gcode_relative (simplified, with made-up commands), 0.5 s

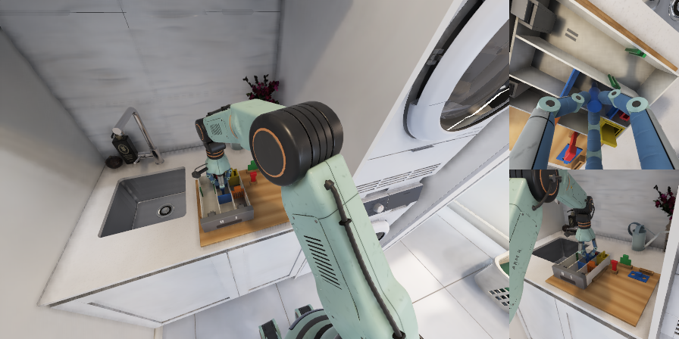R 535 171 89, -1 1 -100, 100 0 -1, 14, tips 0 -14 146, 13 8 146, -15 8 146. Base. Head -18 43. Camera 51 184 609, 69 -22 -69, -31 -95 0

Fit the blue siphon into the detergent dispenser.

G91 G1 X0.0 Y-0.1 Z-9.9 A0.0 B0.0 C0.0 S0.6
